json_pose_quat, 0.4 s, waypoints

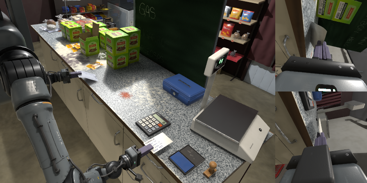R 447 -391 1024, 100 0 0, 0 0 100, 0. L 451 397 1036, 97 -24 -1, 1 0 100, 5. Base. Camera -18 -839 1796, 52 63 -58, 80 -60 5
{"right": {"position": [0.447, -0.391, 1.024], "rotation": [0.500, 0.501, 0.501, 0.499], "gripper": 0.000}, "left": {"position": [0.451, 0.397, 1.036], "rotation": [0.555, 0.557, 0.439, 0.436], "gripper": 0.005}, "base": [0.000, 0.000, 0.000]}

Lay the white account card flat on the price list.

{"right": {"position": [0.461, -0.297, 1.102], "rotation": [0.482, 0.497, 0.519, 0.501]}, "left": {"position": [0.483, 0.291, 1.139], "rotation": [0.544, 0.545, 0.452, 0.450], "gripper": 0.000}}
